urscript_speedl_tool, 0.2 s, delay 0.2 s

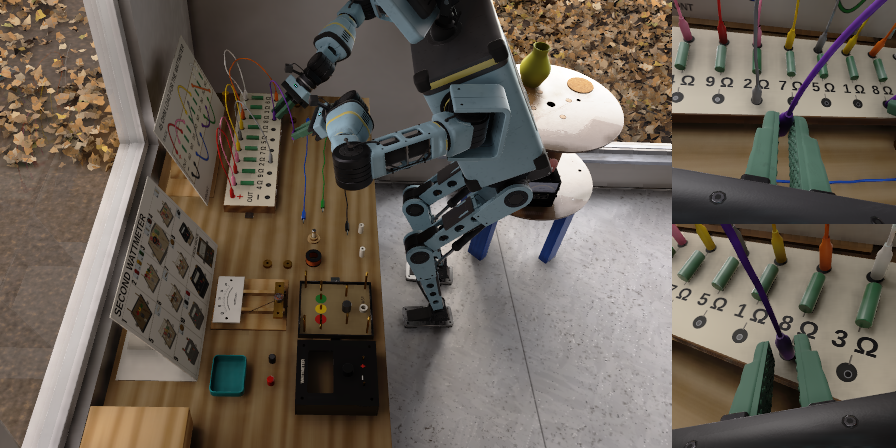R -132 1367 1728, -67 62 -41, -53 0 85, 19. L -60 1288 1533, -76 63 15, 19 0 98, 10. Base. Camera 1420, 3 74 67, 100 -4 0

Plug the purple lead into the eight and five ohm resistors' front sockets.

speedl(in_tool([0.001, 0.001, -0.014, 0.00, 0.00, 0.00]), a=5) # right
rq_move(199) # right
speedl(in_tool([0.000, 0.000, 0.000, 0.00, 0.00, 0.00]), a=5) # left
rq_move(254) # left
set_base([0.000, 0.000, 0.00])
